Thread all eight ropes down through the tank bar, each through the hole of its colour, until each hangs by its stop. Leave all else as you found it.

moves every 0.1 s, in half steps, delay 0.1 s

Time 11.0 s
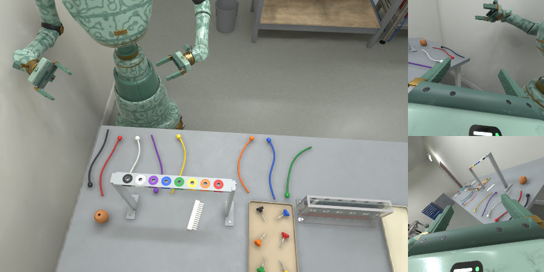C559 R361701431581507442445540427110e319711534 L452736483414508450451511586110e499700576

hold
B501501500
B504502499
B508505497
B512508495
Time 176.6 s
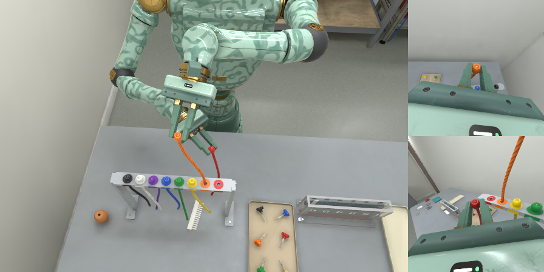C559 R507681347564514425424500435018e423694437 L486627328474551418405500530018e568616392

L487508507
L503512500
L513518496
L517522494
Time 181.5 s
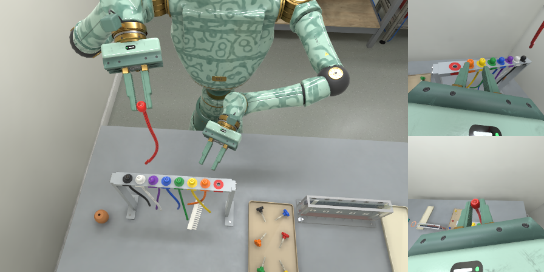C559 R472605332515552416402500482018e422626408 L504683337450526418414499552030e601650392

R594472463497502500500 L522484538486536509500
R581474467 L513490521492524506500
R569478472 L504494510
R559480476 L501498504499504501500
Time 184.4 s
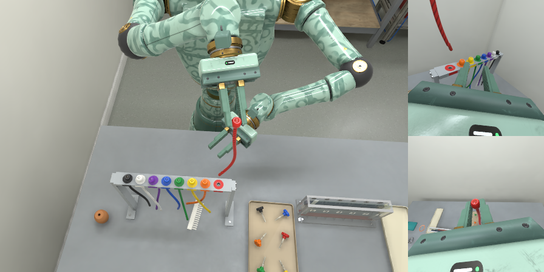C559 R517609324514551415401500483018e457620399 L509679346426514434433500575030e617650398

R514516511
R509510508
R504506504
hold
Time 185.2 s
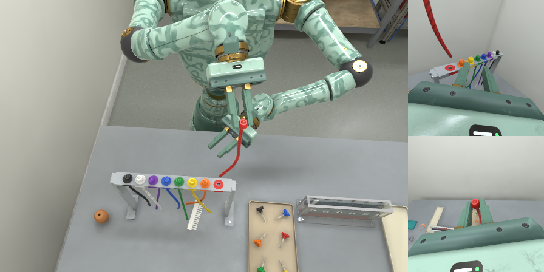C559 R520613326514552416401500483018e457622399 L509679346426514434433500575030e617650398

hold
R500504503
R501508501
R501510501
R503510503
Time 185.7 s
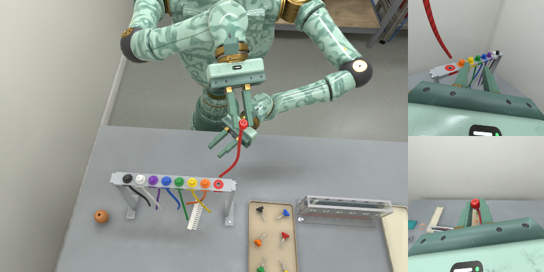C559 R520614326514552416401500483018e457623399 L509679346426514434433500575030e617650398

R503510503
R501510501
R501510501
R501510501
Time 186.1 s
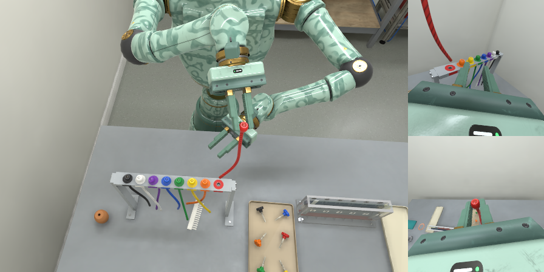C559 R521617326514552416401500484018e457625399 L509679346426514434433500575030e617650398

R500506500
R499502499
R497500497
R497498497
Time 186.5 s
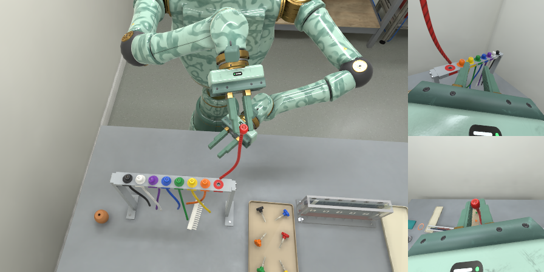C559 R521618326514552416401500483018e457626399 L509679346426514434433500575030e617650398

R499498499
R500498500
hold
hold
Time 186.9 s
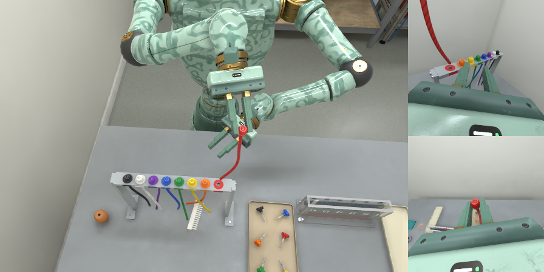C559 R521618325514552416401500483018e457626399 L509679346426514434433500575030e617650398

hold
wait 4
R500504500
R499510499
R499512499
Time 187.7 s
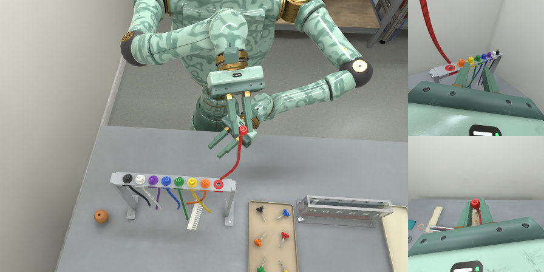C559 R521619325514552416401500483018e457626399 L509679346426514434433500575030e617650398

R499512499
R497510497
R497510497
R497508497
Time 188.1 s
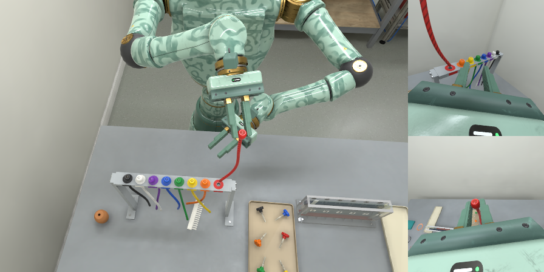C559 R520621325514552416401500483018e456627398 L509679346426514434433500575030e617650398

R497504497
R497502497
R497504497
R496504496
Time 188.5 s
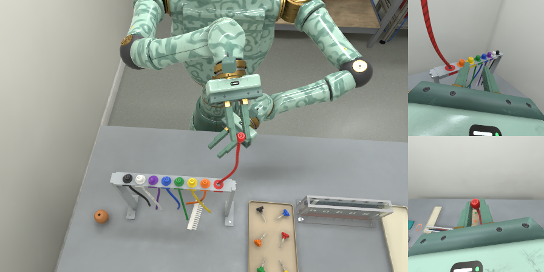C559 R520623324514552416401500483018e456628398 L509679346426514434433500575030e617650398

R496504496
R497504497
R499504499
R499504499
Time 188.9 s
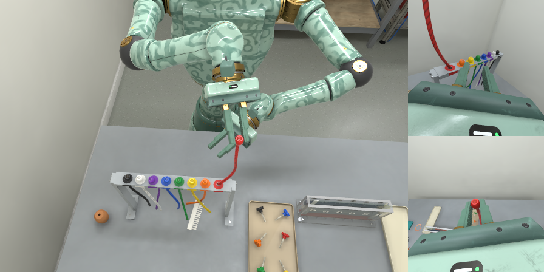C559 R519624323514552416401500484018e455629398 L509679346426514434433500575030e617650398

R499504499
R497506500
R496508501
R496508501
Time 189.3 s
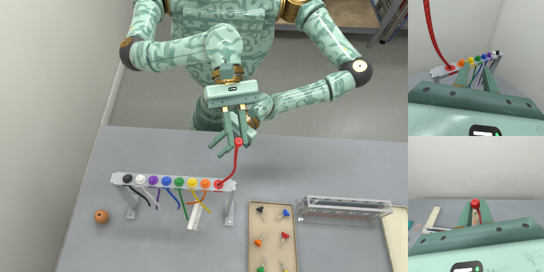C559 R519625322514552416401500484018e455630398 L509679346426514434433500575030e617650398

R494508500
R484504499
R472498498
R460498495
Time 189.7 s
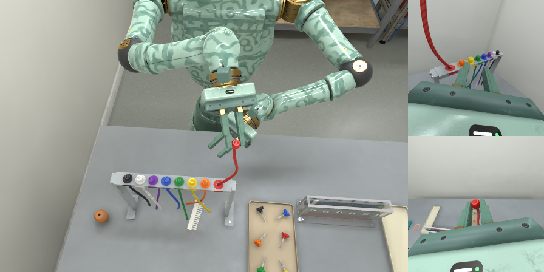C559 R517627322514552416401499484018e453631398 L509679346426514434433500575030e617650398

R453500494
R450504494
R449506492
R450508494
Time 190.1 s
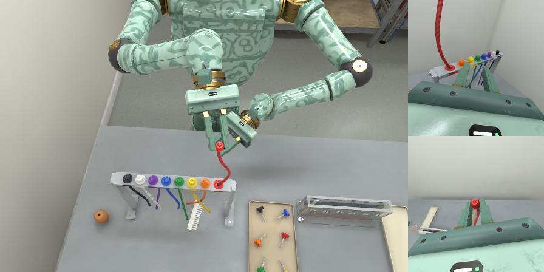C559 R507627321514552416401500483018e445633399 L509679346426514434433500575030e617650398

R452508495
R460508495
R469508495
R484510499
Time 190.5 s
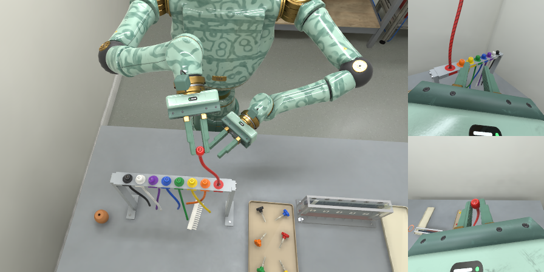C559 R497629319514552416401500483018e438636401 L509679346426514434433500575030e617650398

R499514501
R507518501
R511522503
R510524504
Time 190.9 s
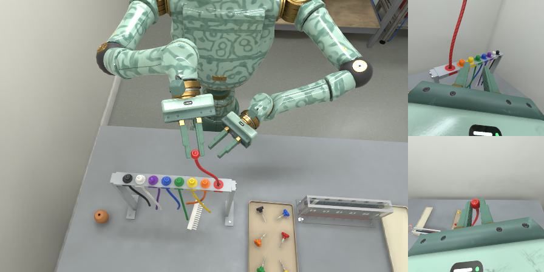C559 R496632319514552416401500484018e436638401 L509679346426514434433500575030e617650398

R509524503
R509522503
R507516501
R504506501
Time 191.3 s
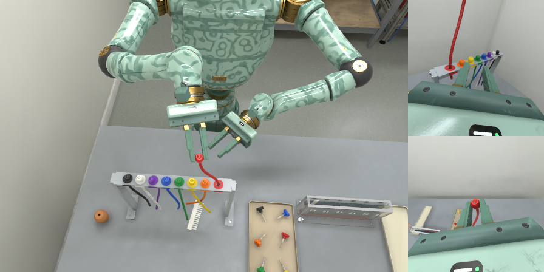C559 R498638319514552416401499484018e437641401 L509679346426514434433500575030e617650398

hold
hold
hold
R503508503499500499500 L511498503504496496500
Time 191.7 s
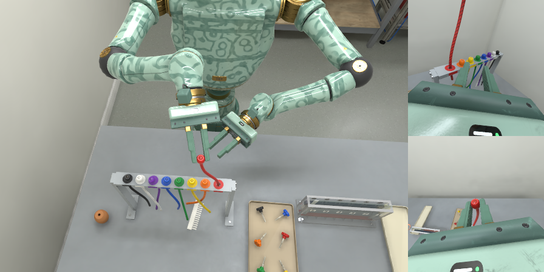C559 R498639319514552416401499484018e437641401 L509679346426514434433500575030e617650398

R507520504497500497500 L528494505511492491500
R513538507496500499500 L554488507521484487500
R519554510493500499500 L577484510529478481500
R524570512490502499500 L588482513534474477500
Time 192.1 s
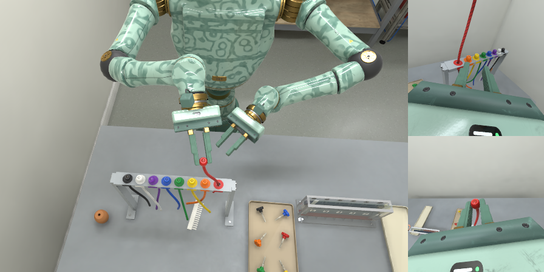C559 R500645320514549414401500484018e436644402 L518677347433526430427497568030e620642399

R527580512490502499500 L591482512535474475500
R530584512489502497500 L591484515535474475500
R530584512489502497500 L591482515535472475500
R527582512489502497500 L592480517535472475500
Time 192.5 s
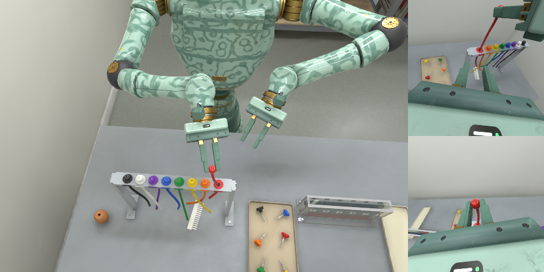C559 R506663322513543410401500485018e437656403 L537673350453554430415495552030e627621406

R526578511490502499500 L589478517535474475500e518446539
R521572510493500499500 L582482515532476478500e523474534
R516564507496500499500 L570486514528480483500e513474527
R509554503 L548488510520484485500e503474517
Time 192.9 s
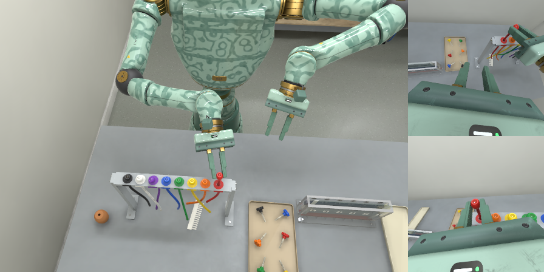C559 R511679324513537408401500486018e440667406 L555670354475575439406497535030e632610415

R503544503497500500500 L530490507513490490500
R501532501
R500518500500500500512 L504498501503498497500
R501508501
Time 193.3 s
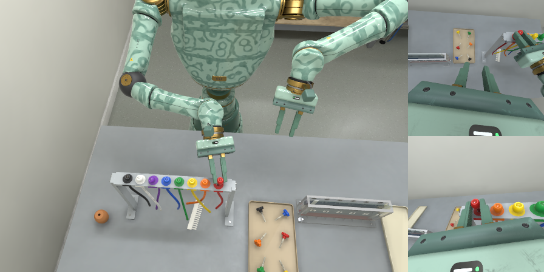C559 R512688324513535407401500486023e442672408 L561668355483581444404500529030e633606417

hold
L500500500
hold
R500498500
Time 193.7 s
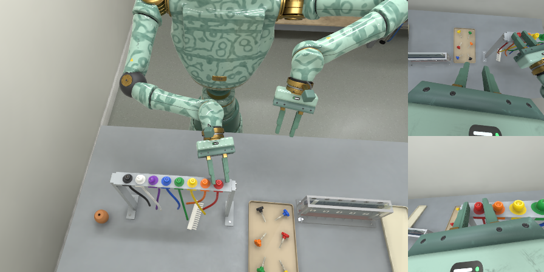C559 R512689324513536407401500486030e442672409 L561668355484581444404500529030e632606417

hold
hold
hold
R497496511
